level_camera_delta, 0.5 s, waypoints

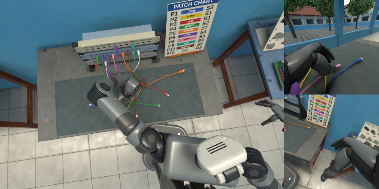R 678 972 101, -30 95 -4, -6 2 100, 96, tips 17 -13 122, 29 106 123, 6 107 125, -18 107 121. L -213 1147 175, -62 78 -9, 17 24 96, 21, tips 17 -28 123, 25 -65 125, 6 -65 125, -13 -40 67. Base. Camera 1196, 0 98 21, 100 0 0

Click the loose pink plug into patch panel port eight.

R500500500500500500500t500500500i500500500m500500500r500500500 L484529497501503494501t500500500i500501500m500499500r500500501 B500500500
